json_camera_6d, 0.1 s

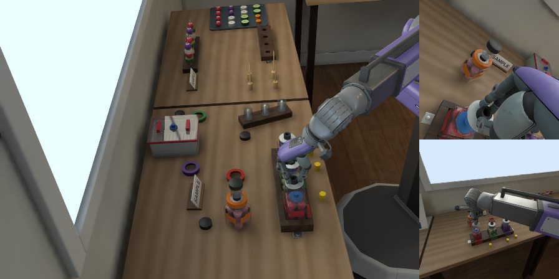R 226 103 1274, 19 77 61, -95 -2 32, 12, tips 15 32 121, 24 60 122, 5 60 123, -8 28 65, -17 31 57. Base. Camera 1071, -9 -77 -64
{"arm": {"position": [0.226, 0.103, 1.274], "rotation": [-0.259, 0.635, -0.727, -0.947, -0.020, 0.320], "gripper": 0.012, "thumb": [0.015, 0.032, 0.121], "index": [0.024, 0.060, 0.122], "middle": [0.005, 0.060, 0.123], "ring": [-0.008, 0.028, 0.065], "little": [-0.017, 0.031, 0.057]}, "base": [0.000, 0.000, 0.000]}

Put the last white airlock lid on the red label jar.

{"arm": {"position": [0.233, 0.116, 1.278], "rotation": [-0.246, 0.637, -0.731, -0.949, -0.004, 0.316], "gripper": 0.001, "thumb": [0.017, 0.047, 0.116], "index": [0.022, 0.052, 0.121], "middle": [0.005, 0.053, 0.120], "ring": [-0.008, 0.028, 0.064], "little": [-0.016, 0.030, 0.058]}, "base": [0.000, 0.000, 0.000]}
